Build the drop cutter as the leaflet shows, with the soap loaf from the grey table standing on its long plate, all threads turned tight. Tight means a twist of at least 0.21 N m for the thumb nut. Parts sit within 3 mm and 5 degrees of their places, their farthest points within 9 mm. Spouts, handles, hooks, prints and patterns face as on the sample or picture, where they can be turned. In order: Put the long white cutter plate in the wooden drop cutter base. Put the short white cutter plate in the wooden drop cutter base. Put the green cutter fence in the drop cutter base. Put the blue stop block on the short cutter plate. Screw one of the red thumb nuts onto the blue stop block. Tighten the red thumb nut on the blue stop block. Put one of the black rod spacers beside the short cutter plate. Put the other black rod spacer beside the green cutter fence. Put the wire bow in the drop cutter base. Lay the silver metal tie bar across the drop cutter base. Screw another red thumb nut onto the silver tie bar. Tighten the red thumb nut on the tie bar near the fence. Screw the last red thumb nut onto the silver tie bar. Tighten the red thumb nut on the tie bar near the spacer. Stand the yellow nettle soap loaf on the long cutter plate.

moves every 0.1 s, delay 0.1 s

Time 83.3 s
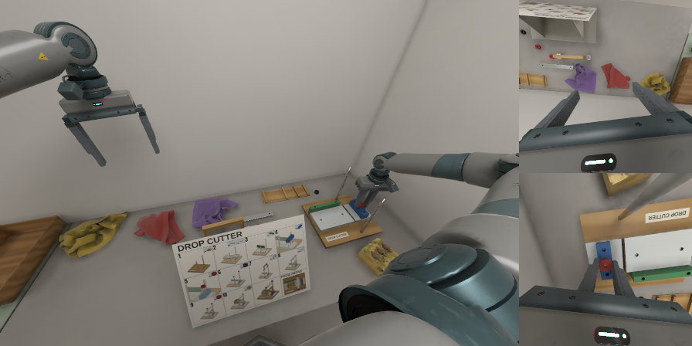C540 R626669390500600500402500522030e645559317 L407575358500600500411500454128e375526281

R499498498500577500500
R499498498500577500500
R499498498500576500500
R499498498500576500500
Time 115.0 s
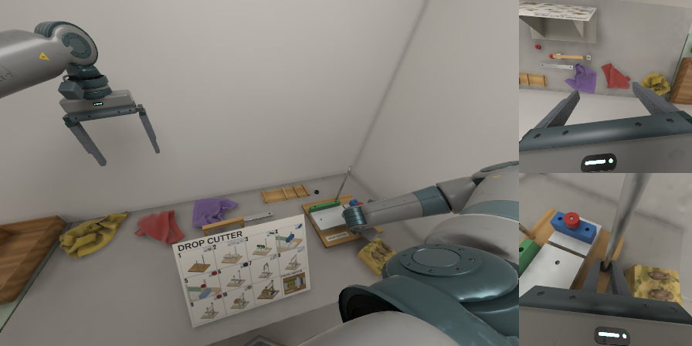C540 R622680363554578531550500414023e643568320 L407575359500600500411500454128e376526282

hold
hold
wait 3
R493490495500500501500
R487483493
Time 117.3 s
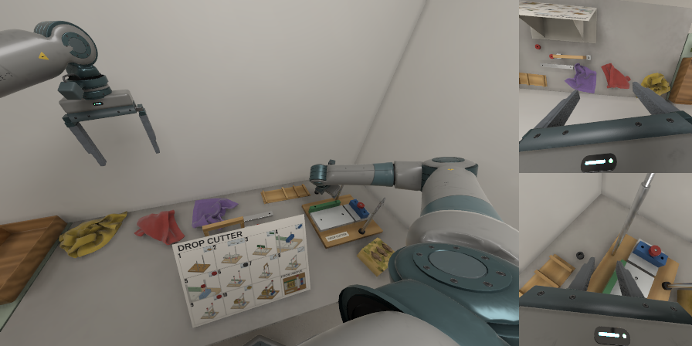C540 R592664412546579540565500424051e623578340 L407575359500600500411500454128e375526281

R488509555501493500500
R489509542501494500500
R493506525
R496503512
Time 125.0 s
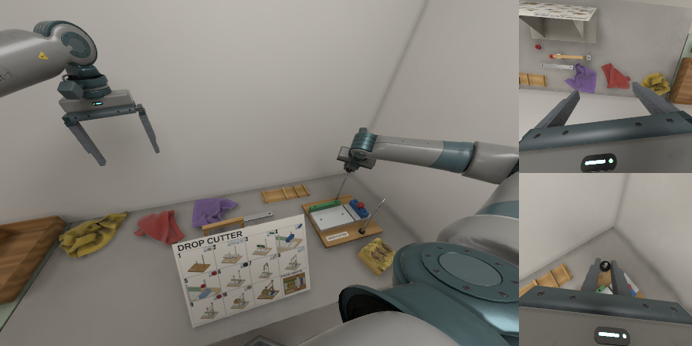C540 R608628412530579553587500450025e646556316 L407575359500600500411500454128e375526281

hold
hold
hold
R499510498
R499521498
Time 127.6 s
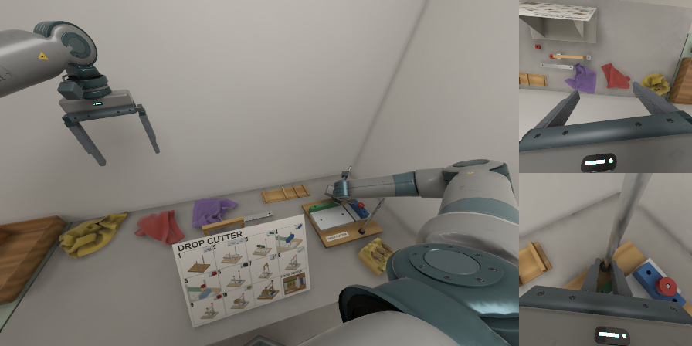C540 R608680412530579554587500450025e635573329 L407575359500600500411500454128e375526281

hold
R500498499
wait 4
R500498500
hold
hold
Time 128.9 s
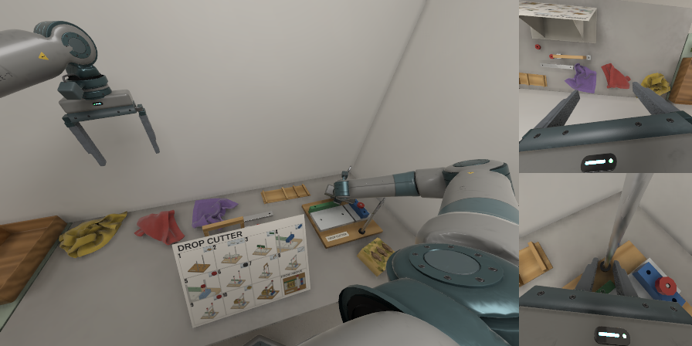C540 R607679411530579553587500450037e635573329 L407575359500600500411500454128e375526281

R475461479498504501500
R465455479496506503500
R456451479494508503506
R448450478493509505500
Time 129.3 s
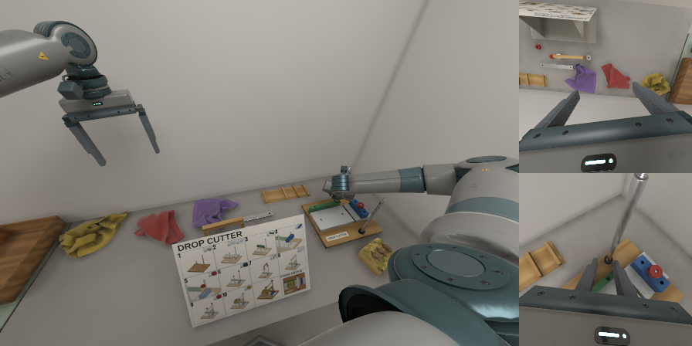C540 R600668406531581550585501447037e637569328 L407575359500600500411500454128e375526281

R444451477492510505500
R440455476492510505500
R437460475492511505500
R434466474493511505500e465507535
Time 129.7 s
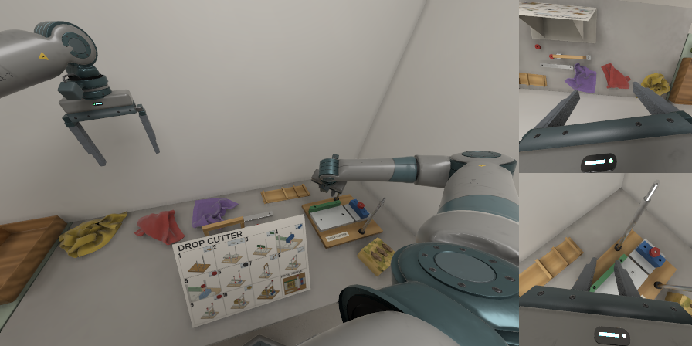C540 R583653399531586541579501438043e634568332 L407575359500600500411500454128e376526281

R431471474493510506500
R429477474493510506500
R428483473493510506500
R427490472494510505500
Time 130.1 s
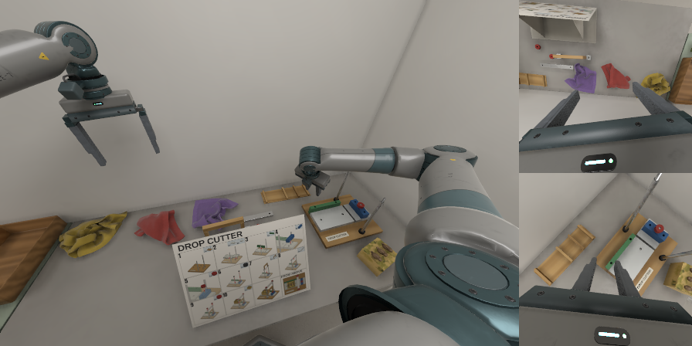C540 R559644390529591529570500429043e620572345 L407575359500600500411500454128e376526281

R426496472495509505500
R425502473495508505500
R425507473495508506500
R426510473495508506500e438514527
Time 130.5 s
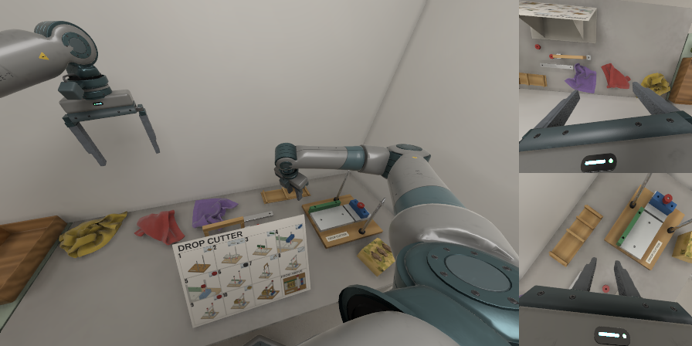C540 R536644382526594522563500423043e602578355 L408575359500600500411500454128e376526281

R426511473495508506500e438508525
R426510473496509506500e437507522
R425509473496509507500e438508518
R425507472495510508500e439505515
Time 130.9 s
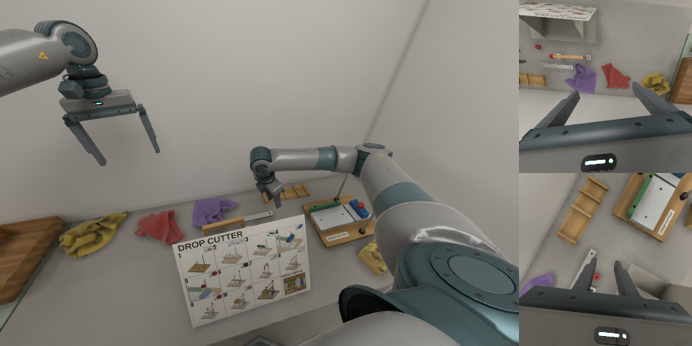C540 R516648375523596515557500418043e588580360 L408575358500600500411500454128e376526281

R425505472495511509500e440504512
R424503472495512510500e442505509
R424500473495513511500
R423498473495514511500
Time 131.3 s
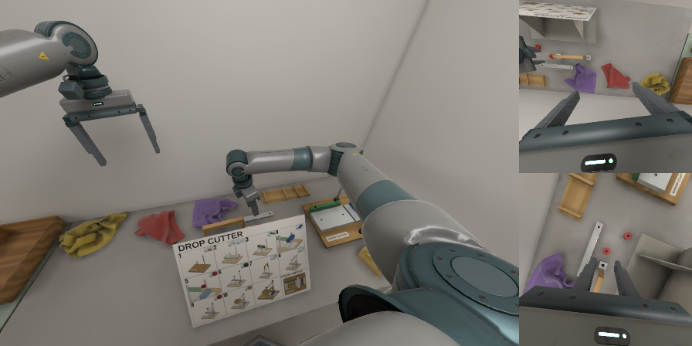C540 R490650366514599507545500411043e565582365 L408575358500600500411500454128e376526281

R426496473495514512500
R435494477496513511500
R449494482497510510500
R468495488498507507500
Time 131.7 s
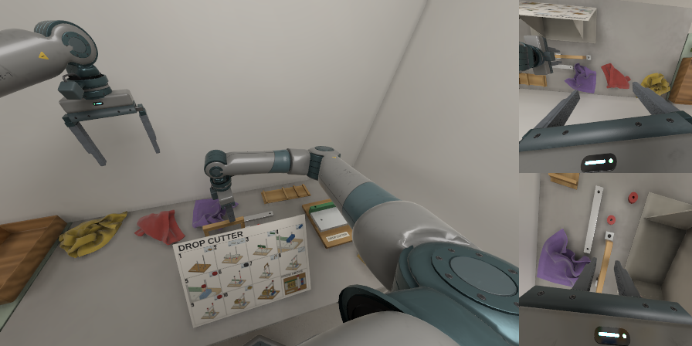C540 R471649360505600502533500406043e554585365 L408575358500600500411500454128e376526281

R484497493
hold
hold
R500499499
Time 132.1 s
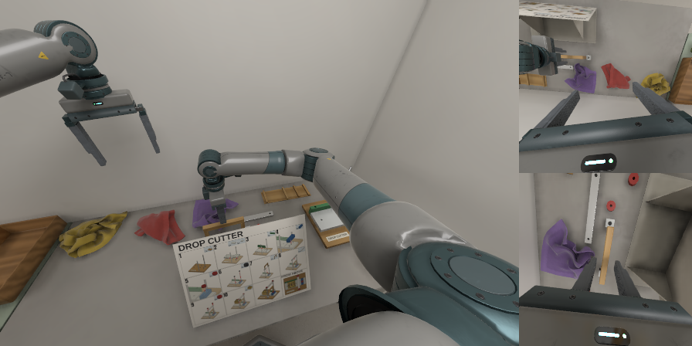C540 R465648358500600500529500404043e549587364 L408575358500600500411500454128e376526281

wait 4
R501500499
hold
hold
R501512498
R501524498
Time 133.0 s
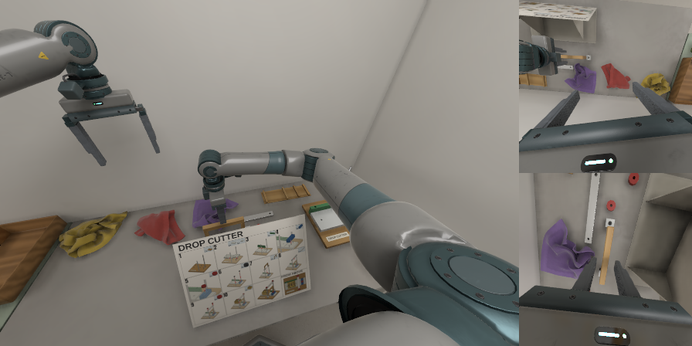C540 R465649358500600500529500404043e549587364 L408575358500600500411500454128e376526281

R501535498500499500500
R501538499
R501537499
R501532499
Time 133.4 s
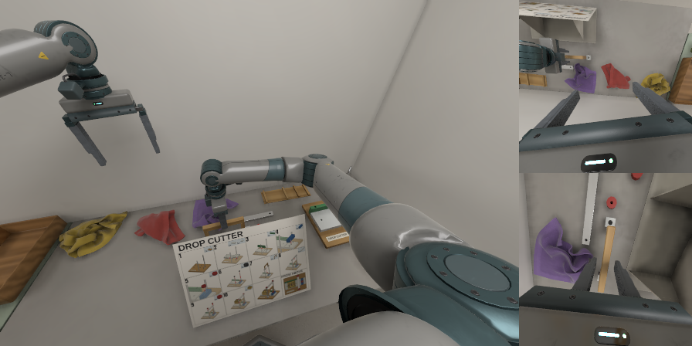C540 R465658358500600500529500404043e550592363 L408575358500600500411500454128e376526281

R501522499
hold
hold
hold
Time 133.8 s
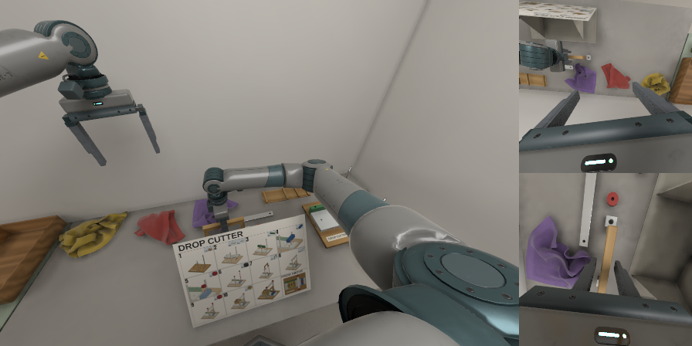C540 R465666358500600500530500404043e550596361 L408575358500600500411500454128e376526281

hold
hold
R500499499500500500464
hold
hold
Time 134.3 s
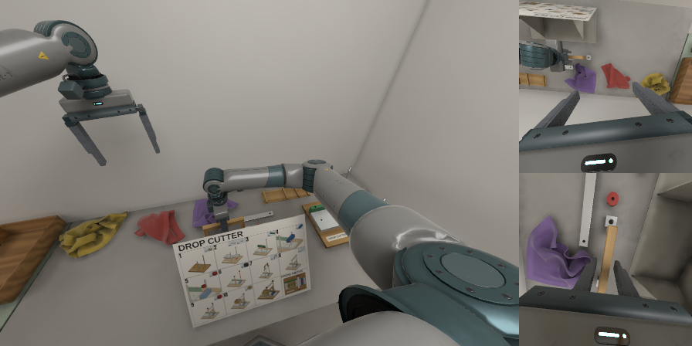C540 R465666358500600500530500404025e550596361 L408575358500600500411500454128e376526281

hold
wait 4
R501488499
R501477499
R503469500500501500500
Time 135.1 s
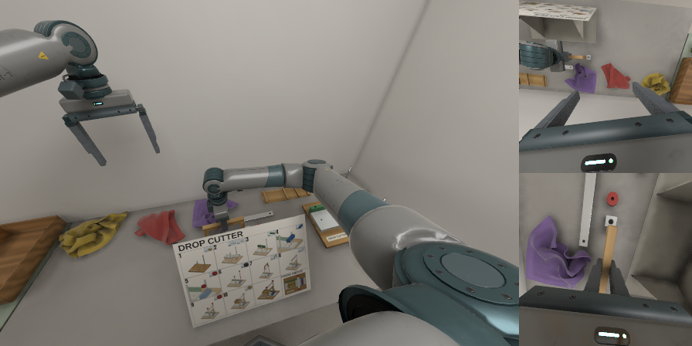C540 R465665358500600500530500404017e550596361 L408575358500600500411500454128e376526281

R508468500500503500500
R520470503500507500500
R534471505500510500500e531484505
R549471508500515500500e545482504
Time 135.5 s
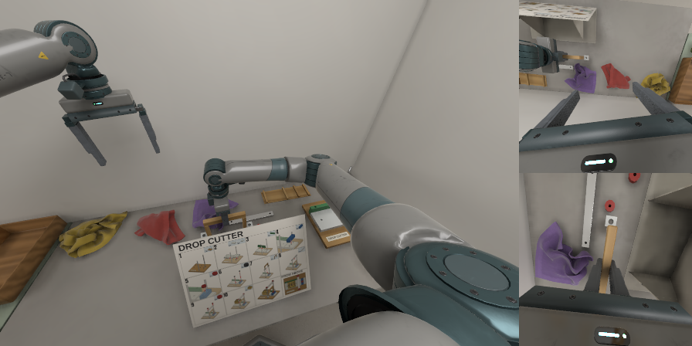C540 R470654358500600500524500403017e555591363 L408575358500600500411500454128e376526281

R560470511500518500500
R566471512500520499500
R568471513500521499500
R568472514500521499500
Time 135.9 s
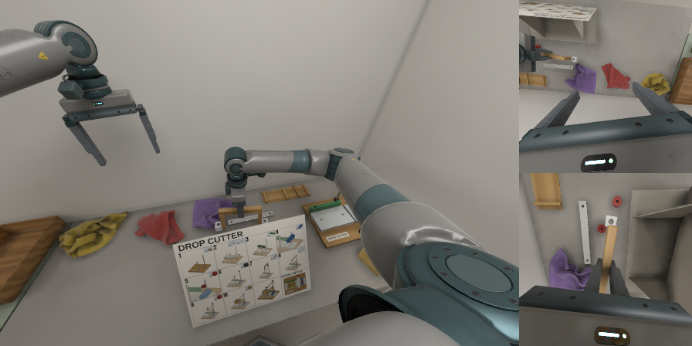C540 R488646362500600500504500400017e573585363 L408575358500600500411500454128e376526281

R568472515500521499500
R567472517499521500500
R567472518500521500500
R566473520500521500500
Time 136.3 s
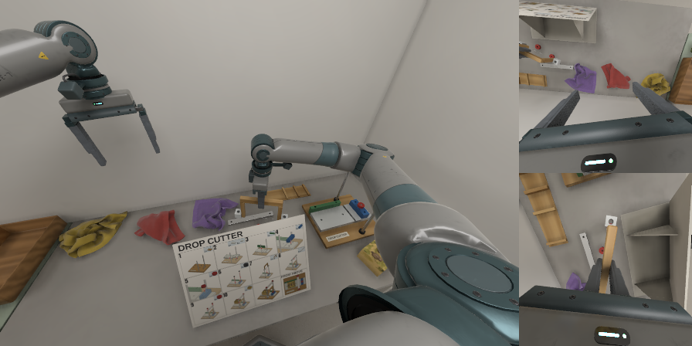C540 R507638367500600500484500401017e589580360 L408575358500600500411500454128e376526281

R566473521500521499500
R566474524500521499500
R565474525500521499500
R565474527500521500500
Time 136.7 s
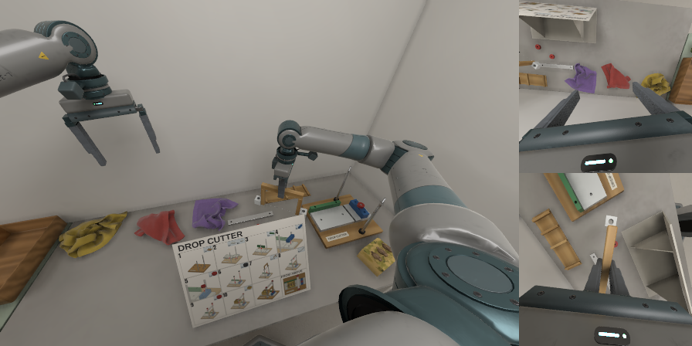C540 R527630374500600500463500407017e607574353 L408575358500600500411500454128e376526281

R565474526500520500500e540478474
R565474524500520500500e537478474
R566473521500521499500e534479474
R567472516501521499500
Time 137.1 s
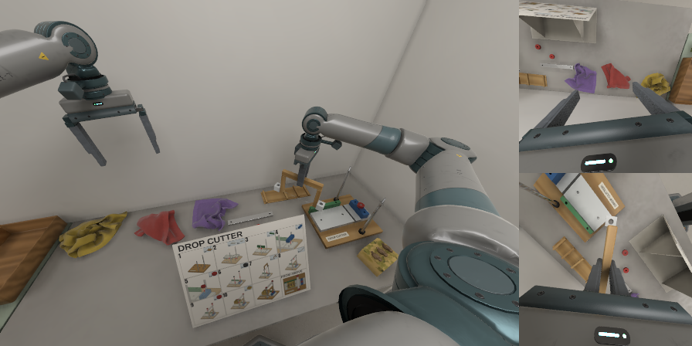C540 R547623383500600499443499418017e621567344 L408575358500600500411500454128e376526281

R567471513501521499500
R568470509501521500500
R568469506500521500500
R568468502500521500500
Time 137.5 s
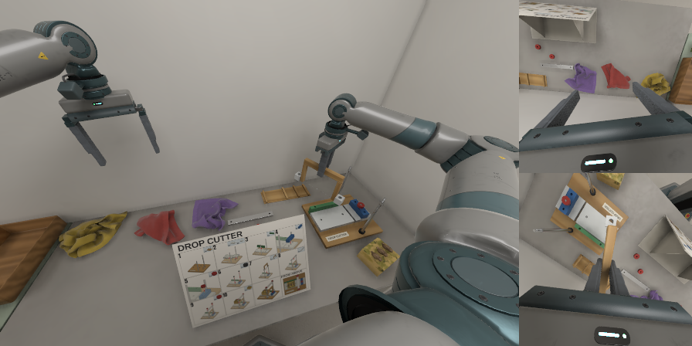C540 R568615388500600500426500433017e632561335 L407575358500600500411500454128e375526281

R568468500500520499500
R568468497500520499500
R567468495500520499500
R567469494500520500500
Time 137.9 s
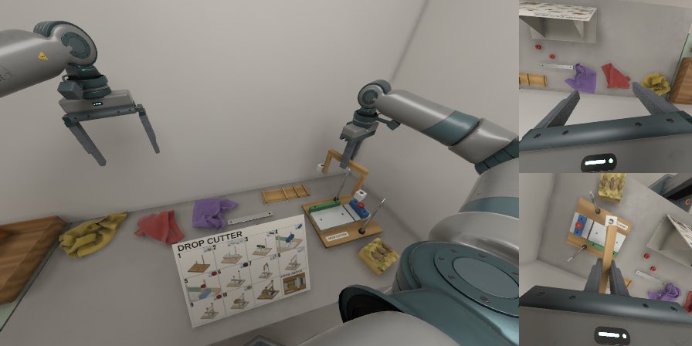C540 R592604388500600500412500453017e642555321 L407575359500600500411500454128e375526281

R564471493500519500500
R555478493500516499500
R543486494500513499500
R527498495
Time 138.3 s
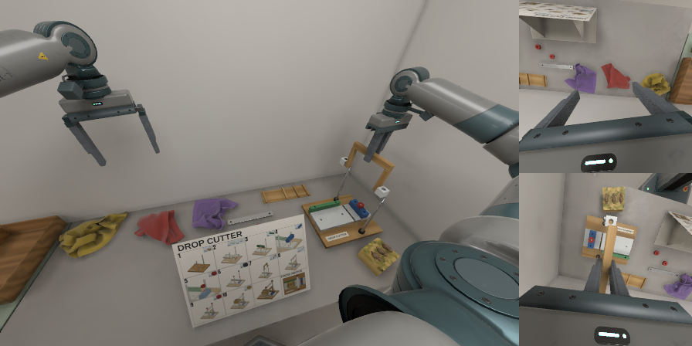C540 R609597387499600500405499469017e646552314 L407575359500600500411500454128e375526281

R514507497
R506509498
hold
R500501498
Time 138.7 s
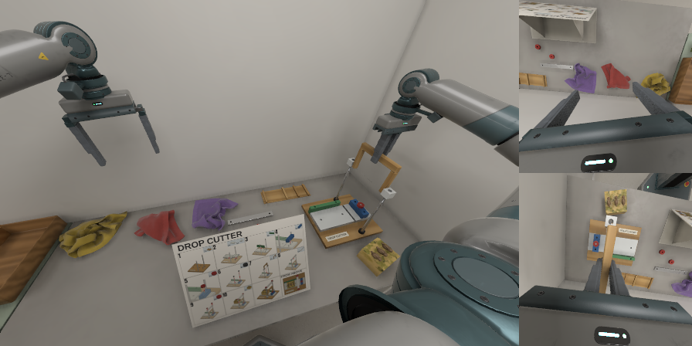C540 R614599386500600499404500473017e648551311 L407575359500600500411500454128e375526281

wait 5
R499498498
hold
hold
R499498498
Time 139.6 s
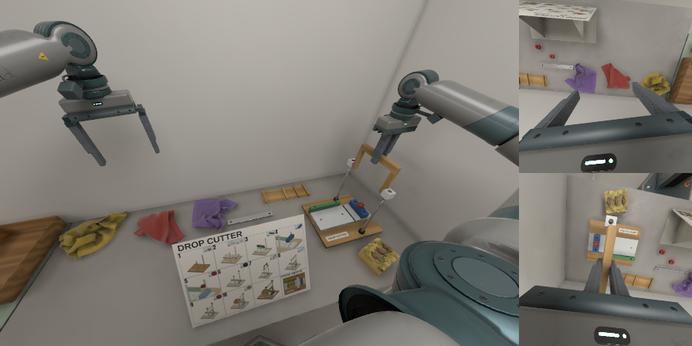C540 R614599386500600499404500473017e648551311 L407575359500600500411500454128e375526281

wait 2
R499499498
R499500498501501500500
R499501498
R499503498
R499504498
R499506498
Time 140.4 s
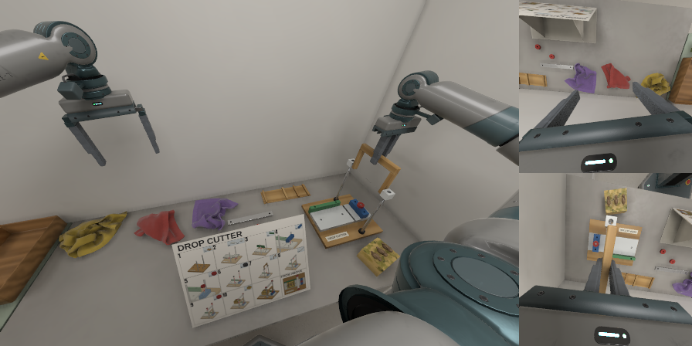C540 R614600386500600500403500474017e649551310 L407575359500600500411500454128e375526281

R499506498
R499506499
R500506499
R500506499
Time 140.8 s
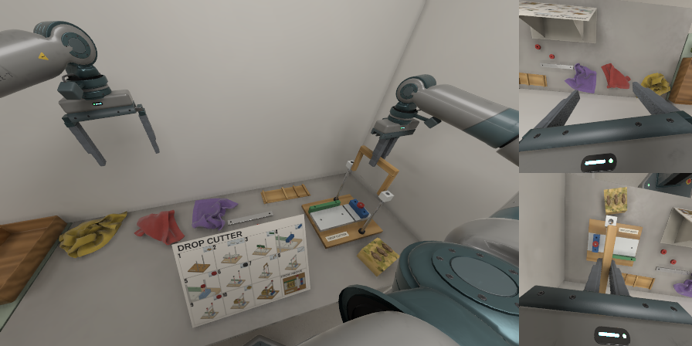C540 R613603386500600500403500474017e649550310 L407575359500600500411500454128e375526281

R500506498
R499506498
R499506498
R500506498
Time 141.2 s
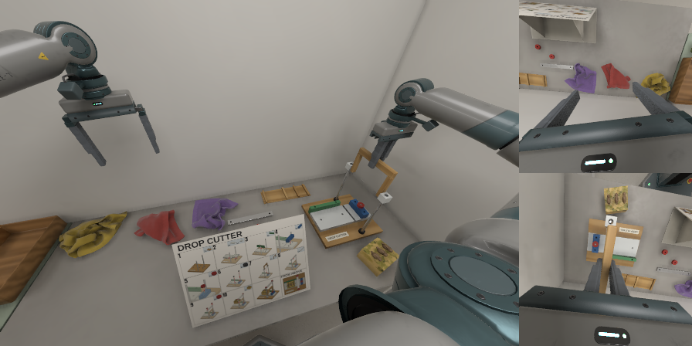C540 R614605386500600500403500474017e649550309 L407575359500600500411500454128e375526281

R500506498
R500506498
R499506498
R499505498
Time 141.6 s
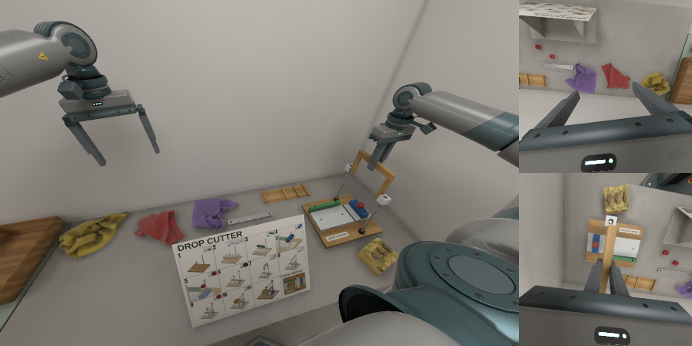C540 R614608386500600500403500474017e649550309 L407575359500600500411500454128e375526281

R499504498
hold
hold
hold
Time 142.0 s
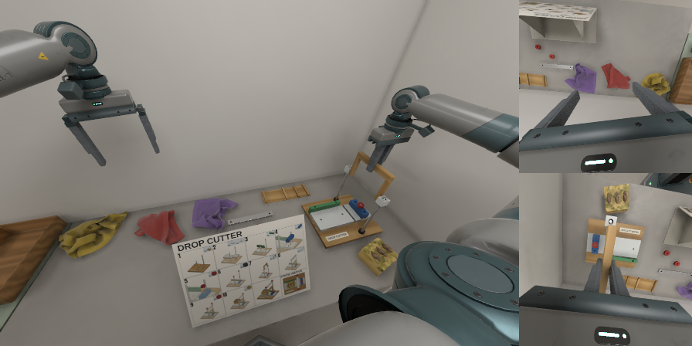C540 R614609386500600500403500474017e649550309 L407575359500600500411500454128e375526281

hold
R499511499
R499524499
R500537498
R500544498
